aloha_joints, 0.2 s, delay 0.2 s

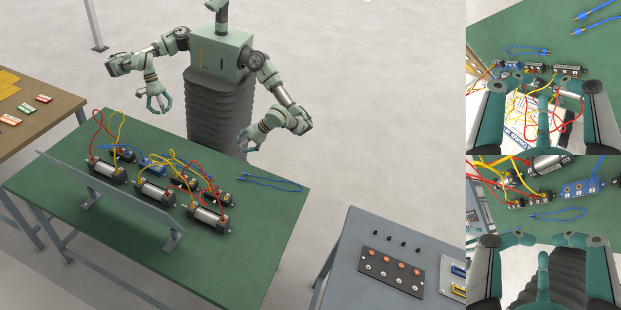R joints 74 36 -56 122 -131 106 -2, 459 -57 296, 21 46 -86, -60 -63 -49, 27, tips 0 -22 133, 19 11 132, -19 10 132. L joints 28 55 0 113 140 -130 13, 428 328 241, 19 -51 -84, -28 79 -55, 40, tips 0 28 146, 24 -14 146, -24 -14 146. Torso joints 438. Base. Camera 1383 710 1234, -64 -28 -71, -45 89 6
[0.497, 0.956, 0.000, 1.976, 2.436, -2.277, 0.222, 0.28, 0.000, 0.028, 0.146, 0.024, -0.014, 0.146, -0.024, -0.014, 0.146, 1.294, 0.620, -0.983, 2.131, -2.292, 1.858, -0.032, 0.19, 0.000, -0.022, 0.133, 0.019, 0.011, 0.132, -0.019, 0.010, 0.132, 0.438, 0.000, 0.000, 0.000]

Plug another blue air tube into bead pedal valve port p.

[0.498, 0.956, 0.000, 1.976, 2.437, -2.277, 0.222, 0.28, 0.000, 0.028, 0.146, 0.024, -0.014, 0.146, -0.024, -0.014, 0.146, 1.412, 0.515, -1.213, 2.055, -2.293, 1.848, -0.523, 0.19, 0.000, -0.022, 0.133, 0.019, 0.011, 0.132, -0.019, 0.010, 0.132, 0.438, 0.000, 0.000, 0.000]
